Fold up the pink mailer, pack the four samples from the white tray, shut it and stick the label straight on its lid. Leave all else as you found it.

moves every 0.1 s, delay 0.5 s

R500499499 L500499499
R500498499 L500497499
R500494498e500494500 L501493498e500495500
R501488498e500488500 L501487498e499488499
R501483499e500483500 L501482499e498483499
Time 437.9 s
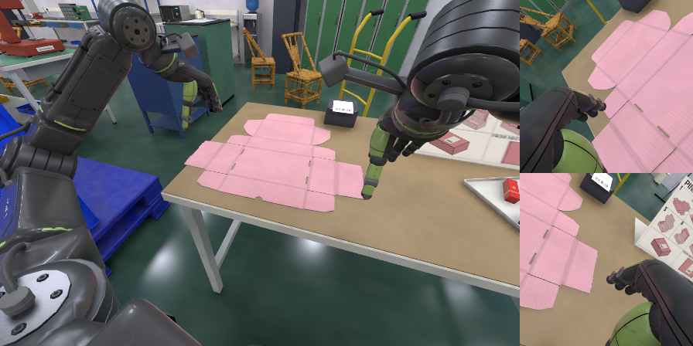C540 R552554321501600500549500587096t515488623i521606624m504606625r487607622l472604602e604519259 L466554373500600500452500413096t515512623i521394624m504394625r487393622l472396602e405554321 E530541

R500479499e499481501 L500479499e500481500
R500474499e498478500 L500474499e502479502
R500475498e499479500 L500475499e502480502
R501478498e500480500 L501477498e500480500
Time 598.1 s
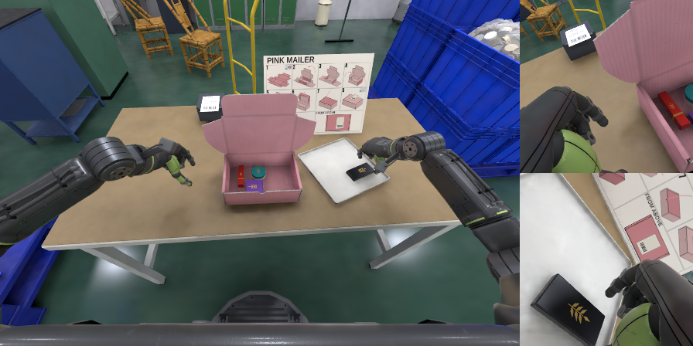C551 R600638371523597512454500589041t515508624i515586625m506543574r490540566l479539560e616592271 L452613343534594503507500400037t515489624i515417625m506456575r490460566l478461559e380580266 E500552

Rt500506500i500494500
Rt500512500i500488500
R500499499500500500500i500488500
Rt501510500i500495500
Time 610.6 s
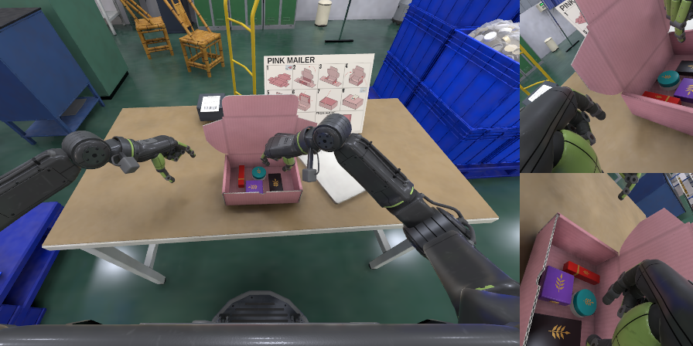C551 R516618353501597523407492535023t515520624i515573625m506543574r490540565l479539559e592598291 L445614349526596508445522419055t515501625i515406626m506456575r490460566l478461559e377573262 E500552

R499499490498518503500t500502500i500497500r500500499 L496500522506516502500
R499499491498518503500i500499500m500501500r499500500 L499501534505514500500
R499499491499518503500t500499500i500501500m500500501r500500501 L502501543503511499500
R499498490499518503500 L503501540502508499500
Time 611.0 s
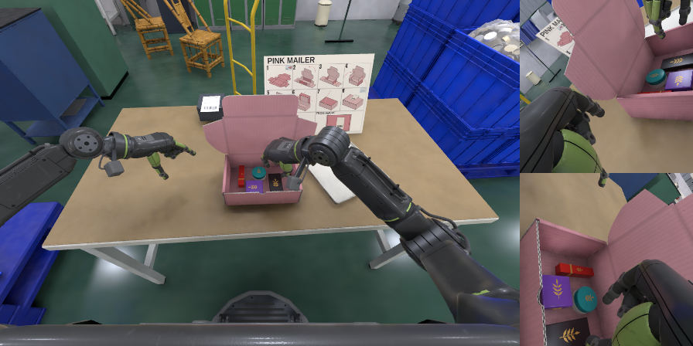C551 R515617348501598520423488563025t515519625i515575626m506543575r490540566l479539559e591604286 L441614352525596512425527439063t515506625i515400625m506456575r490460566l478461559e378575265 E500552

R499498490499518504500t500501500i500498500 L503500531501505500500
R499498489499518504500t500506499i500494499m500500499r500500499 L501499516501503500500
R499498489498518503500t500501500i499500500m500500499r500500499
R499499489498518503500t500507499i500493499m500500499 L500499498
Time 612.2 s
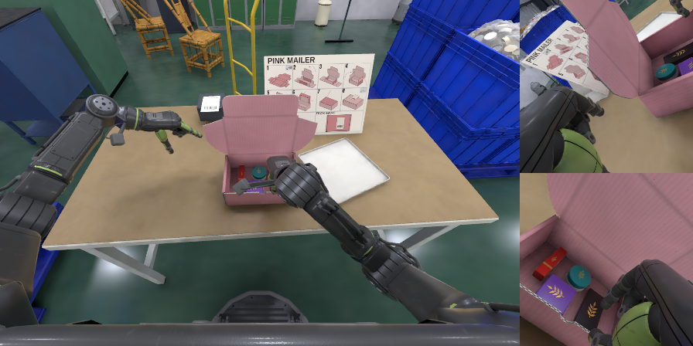C551 R513620337499599514491486599012t515527623i516566625m506543573r490540566l479539559e573617278 L441615374528595512412531463065t515508624i515399625m506456575r490460566l478461559e396581289 E500552

R501508499t501510497i502491497m500500499r500500499l501500499
R501505499t502522490i504479489m500500497r500501498l500501498
Rt504531484i506471483r500500497l501500497
R501500499m500500497r500500497l501500498
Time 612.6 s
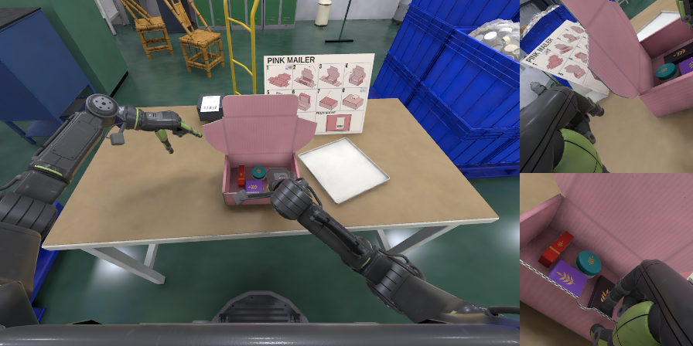C551 R513631336499599514495486599003t516533623i516559624m506544574r490540565l479539559e575619272 L441615375528595512412530463065t515508624i515399625m506456575r490460566l478461559e396581289 E500552

Rt504529484i506472483m500500497r500500497l501501498
Rt504530483i506470482m500500497l500500498
Ri507470481m500500497r500500497l500500498
Rt505531483m500500497r500501497l500500498
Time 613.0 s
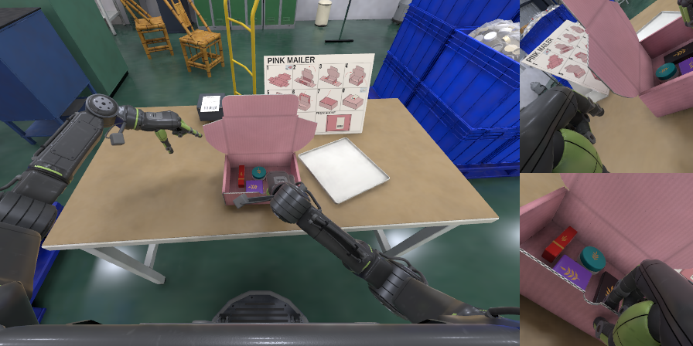C551 R513634336499599514494486599000t516540621i517552622m506544570r490540562l479540556e576620270 L441615375528595512412530463065t515508624i515399625m506456575r490460566l478461559e396581289 E500552

hold
Rm500501497r500501498l500501498
R501504500
R501507500
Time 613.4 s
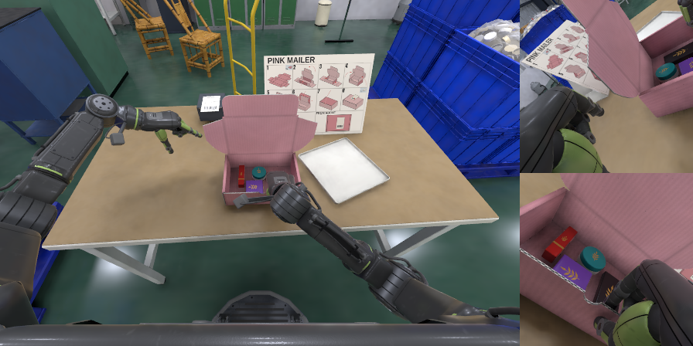C551 R513634336499599514494486599000t516541621i517552623m506544567r490540560l479540554e576620270 L441615375528595512412530463065t515508624i515399625m506456575r490460566l478461559e396581289 E500552

R501510499r499501499l500501499
R501513499
hold
hold
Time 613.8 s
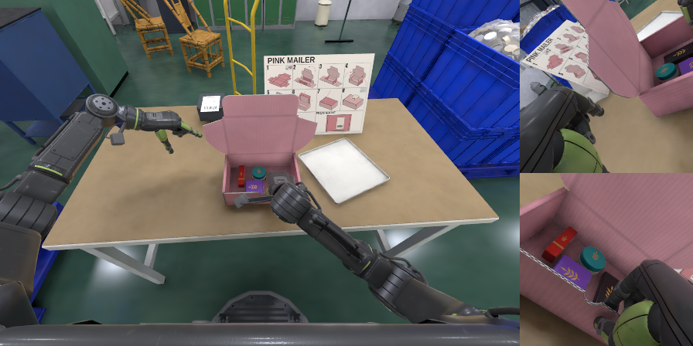C551 R513634336499599514494486599000t516541622i517552623m506544564r490541557l478541552e576620270 L441615375528595512412530463065t515508624i515399625m506456575r490460566l478461559e396581289 E500552

hold
L510498501
L520497501
L525497497499500500500e500499500
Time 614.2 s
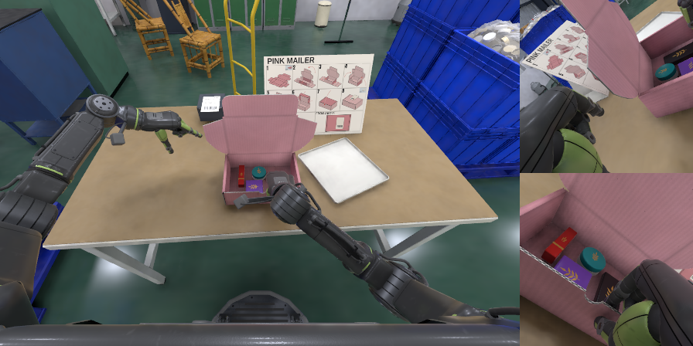C551 R512634337499599515495485599000t516541621i517552623m506545563r490542556l478542551e576620271 L441615375528595512412530463065t515508624i515399625m506456575r490460566l478461559e396581290 E500552

L523497491499498500500
L514497483498495500500
L507499476496493499500
L506499473495490499500
L510499473495488499500i501499500
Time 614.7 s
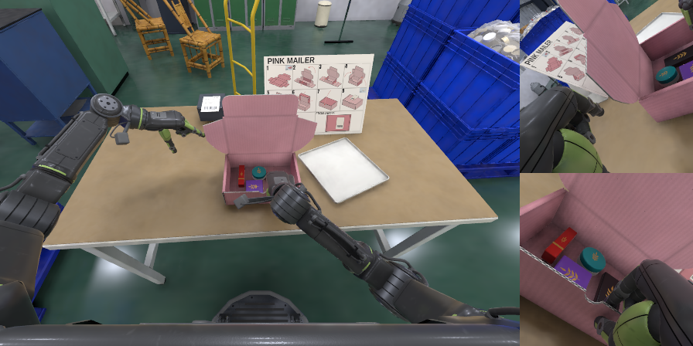C551 R513634337499599515495485599000t516541621i517552623m506545563r490542556l478542551e576620271 L445615375528595512412530463065t515508624i515399625m506456575r490460566l478461559e397582291 E500552

L515499476495488498500
L519499479495488498500i501498499
L522499482494487498500i502498499
L525500484494487498500i502497499
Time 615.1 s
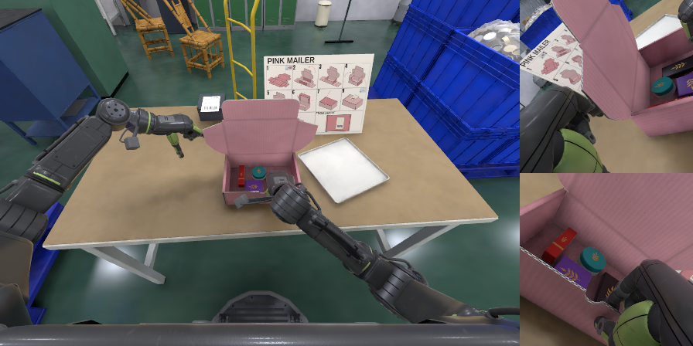C551 R513634337499599515495485599000t516541621i517552623m506545563r490542556l478542551e576620271 L451614367528596510416529454064t515508624i514400625m506456575r490460566l478461559e390581282 E500552

L526500487496486499500i503495499
L527499491497484499500i503493498
L528499495498483500500
L527499498498483500500i503495498
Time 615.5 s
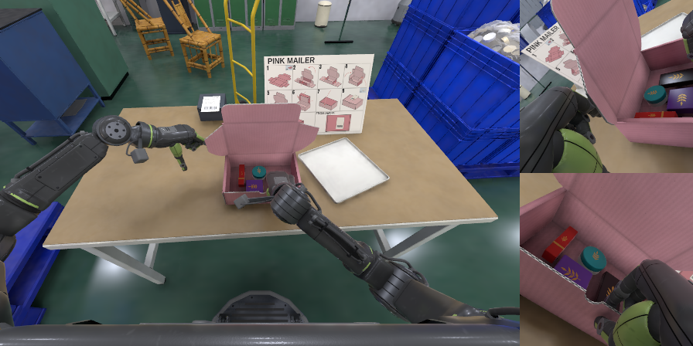C551 R513634337499599515495485599000t516541621i517552623m506545563r490542556l478542551e576620271 L456613358528596509426528439064t515508624i514401626m506456575r490460566l478461559e386580277 E500552

L525499501498483500500i502494498
L524499504499482501500
L522499508499482502500i501493497
L520500511499482501500i501493497
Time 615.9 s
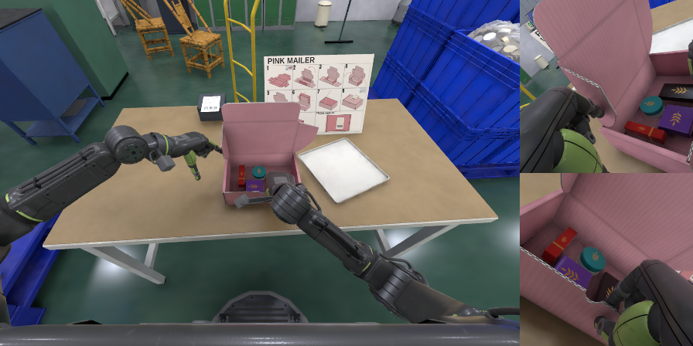C551 R513634337499599515495485599000t516541621i517552623m506545563r490542556l478542551e576620271 L468613352528595510445524420064t515508624i515401626m506456575r490460566l478461559e387582277 E500552

L518500513499482501500i501492496
L516500515498483501500i501491496
L512499519499486501500i500491496e527503519
L508499520499490501500i500491496
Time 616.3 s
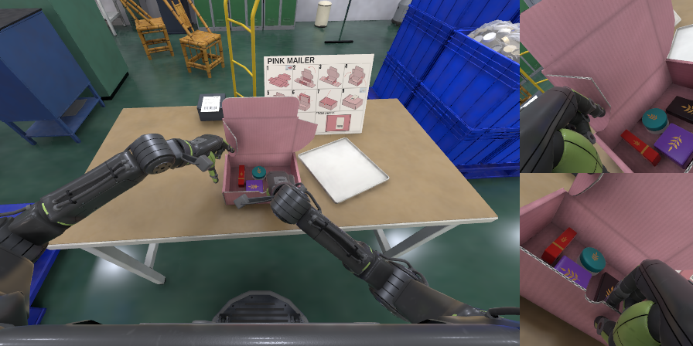C551 R513634337499599515495485599000t516541621i517552623m506545563r490542556l478542551e576620271 L477613352525596514465523409064t515508624i516401626m506456575r490460566l478461559e394589281 E500552

L503499514i500491496
Li499492496
Li499492496
L499500500501501500500i499492496
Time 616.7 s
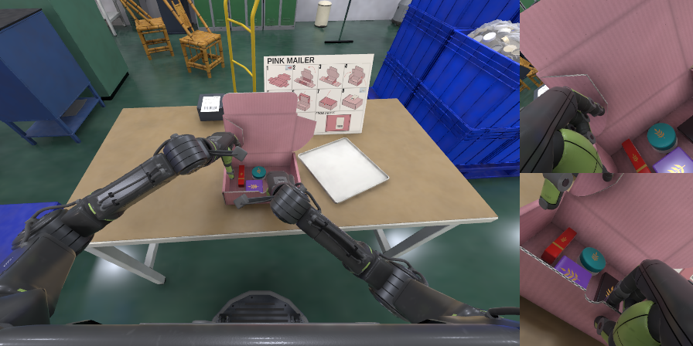C551 R512634337499599515495484599000t516541621i517552623m506545563r490542556l478542551e576620271 L485612357520596519493521402065t515508624i516398625m506456575r490460566l478461559e410595291 E500552

R501509498498501499500 L495501492501507500500i499492496
R501505498t503523489i505476487r500501500 L491501483501513500500t500499500i499499499
R501505498t501508497i502491497 L487500474500514500500t500490502i500511503m500500498r500500499
R501504498t500499500i500501500r500499500 L486500468498511499500t501476503i501524505m500500497r500500497l501500497
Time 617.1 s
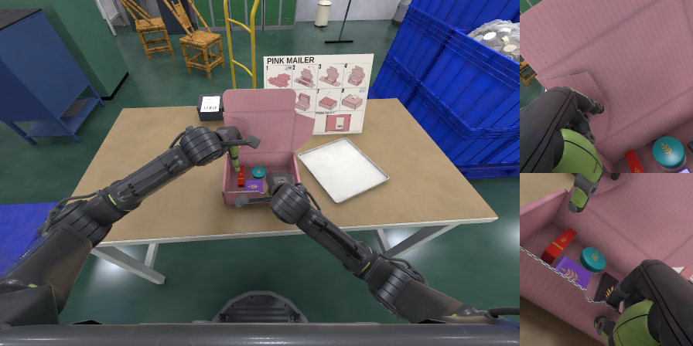C551 R512634337498599515495485599000t516541621i517552623m506545563r490542556l478542551e575620271 L486612361518596519499520402067t515508624i516396624m506456575r490460566l478461559e412595293 E500552

R504500498499497500500t500497500i499503500r500499500 L488500467496504499500t501462500i502536503m500500497
R507493499500493500500t500499500i500499499 L490500470495498499500t502464497i502533499m500500497r500500497
R509484499501490500500t500498500i500500499 L493500476495496500500t501474494i501523496m500500497r500500497l501499498
R510478499500489500500t500492501i500507501m500500502r500500501l500499501e520489510 L496500482496496500500t499498499i498497498m500500503r500500502l500500502
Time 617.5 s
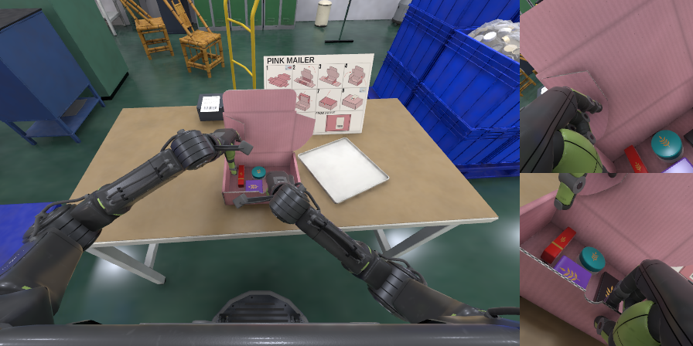C551 R512634337499599515496485599000t516541621i517552623m506545563r490542556l478542551e575620271 L484613358520596519489521403067t515507624i515394623m506456575r490460566l478461559e407594289 E500552

R511476499500488500500t500487502i499513501r500499504 L500500490497496501500t498517500i497480499r500500502l500500502
R513477500500487500500i498513502m500499507l501498505 L504500496t499507502i499491499
R519480501500486501500t500491501i499509501m500499504r500499506l501499504 L508500497500498502500t500512500i500489499r500500502l500500502
R525483501500486501500t499493501i499506501m500500506 L510501497500497503500t500503500i500498499
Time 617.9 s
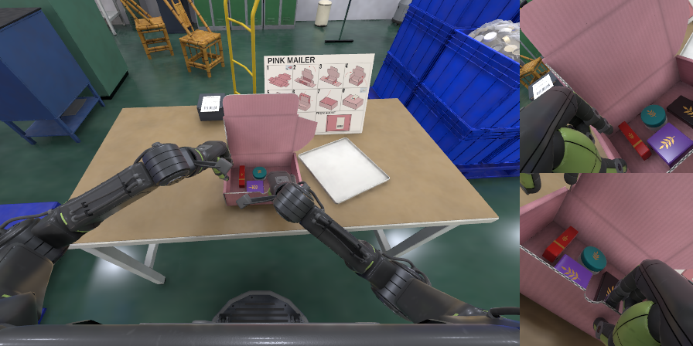C551 R514633336499599514491486599000t516539622i516555623m506545563r490542556l478542551e578620270 L479613344523596513482517403010t516471626i517436628m506456571r490460563l479461556e397593281 E500552

R525486501500489500500t500494501i500505500m500501504r500500504l500499504 L511501497500497503500t500516500i500486500
R522489502501492500500t500494501i500505500r500500502l500499504 L510501498501498503500t500503500i500498500
R520493504501494501500t500495500i500504500m500500502r500500502l501499503 L509502497500498503500t500513500i500488500
R518496504500495501500t500495500i500505500m500499502r500500502 L509501497500497503500t500503500i500497500
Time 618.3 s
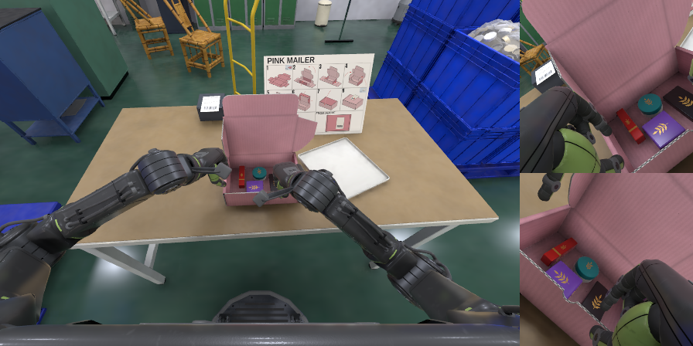C551 R518624336497599513473486595013t516528623i516567625m506544566r490541559l478540553e586614274 L478613339522597510487513402016t515474624i515431626m506456574r490460564l479461558e397593280 E500552

R518496504500496500500t500496500i500504500 L509501498500497503500t500506500i500494500
R518495503501496500500t500495500i500505500 L509501498500497503500t500499500i500501500
R518495504501496501500t500496500i500504500 L509501497501497503500
R517496504501496501500t500495500i500505500 L509501497501497503500t500496500i500504500e513501509
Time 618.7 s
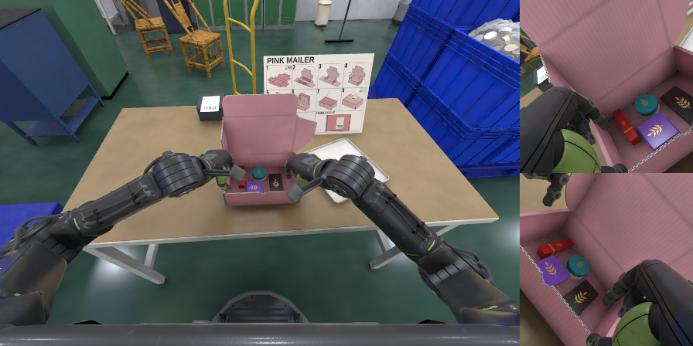C551 R528618337494599513457486589024t515520624i515574625m507544572r490540564l478539558e599608273 L482614338517598511490513401030t515484625i515422626m506456574r490460566l479461559e402596284 E500552

R517496503501496500500t500496500i500504500 L509501497500497503500t500495499i500504499
R517495503501496500500t500495500i500504500 L509501497500498503500t501483498i501515498m500500497r500500497l500500498
R517496504500496501500t500496500i500504500 L509501497500498503500t500497500i500504500m500501500r499500500l500501500
R517496505500495501500t500495500i500505500 L508501498500497502500t501486498i501515498m500500498r500500498l500500499
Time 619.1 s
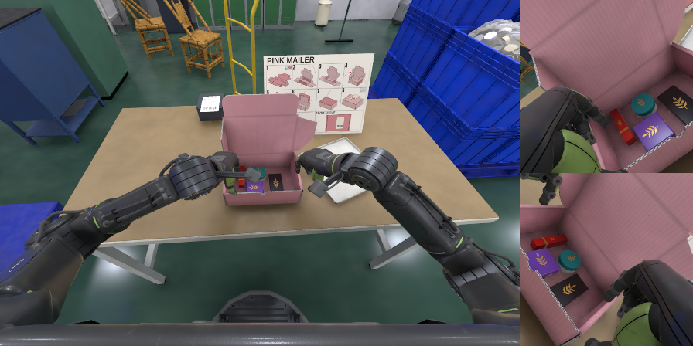C551 R537616340492599513450485585033t515514624i515580625m507543574r490540566l479539559e609602269 L486615337512599512495513401037t515489625i515418626m506456574r490460566l479461559e410598288 E500552

R517496506501494500500t500496500i500504500 L509502497500497502500t499502500i499499500m500500502r500500501l500500501
R517496507501493501500t500495500i500505500 L509503497501497503500t499503500i499498500r500500501
R517497508501491501500t500496500 L508504498500498503500t499504501i499496501
R517498510502490501500t500494500i500505500 L507507498500498502500t500498501i500502501
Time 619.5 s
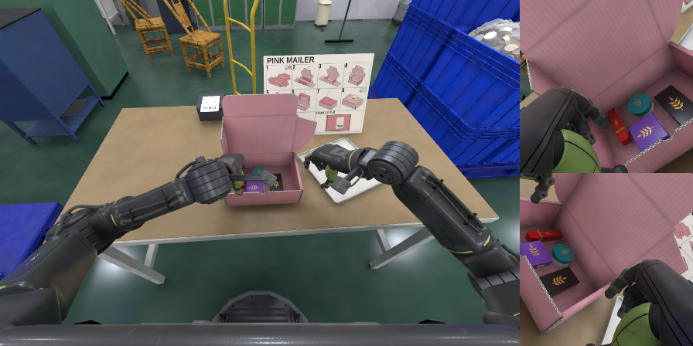C551 R544614341491599514446483582040t515509624i515585625m507543574r490540566l479539559e613598267 L490616337507599513498513401026t515481624i516425625m506456574r490460565l479461559e415599291 E500552

R516499513502488502500 L505514498500498502500t501490499i501509499m500500499r500500499
R517499515502486503500t500495500i500505500 L503522498t500496500i500504500m500499500r500500501
R517499516503485503500 L501526498t500493499i500507499m500500499r500499500
R516499517503484503500t500496500i500504500 L499525499t501483495i502516495m500500497r500499498l501499498e496506492
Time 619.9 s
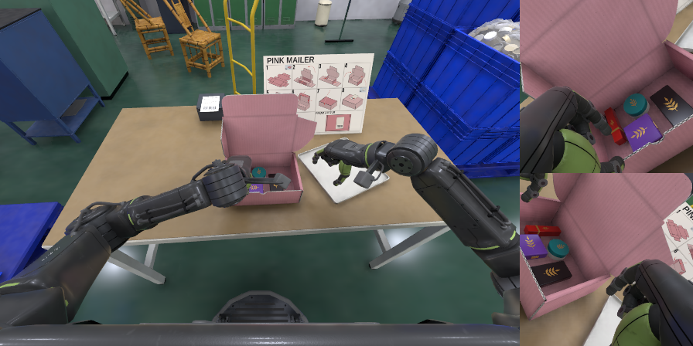C551 R551613344489598513439482577048t515504624i515590625m507543574r490540566l479539559e618594265 L494617336503599513502513401018t515477624i515430625m506457574r490460565l478461559e421600293 E500552

R515499523503483503500t500497500i500503500 L499519499t500499500i500502500m500500501r500499500l501500500e497503495
R512500530503483503500 L499512499t501491497i501509497m500500499r500500498l500500499
R504501539502485502500t500499500 L499509499t502483493i503517492m500500497r500500497l500500498
R497502545502488502500 L499508499t503475489i505524488m500500497
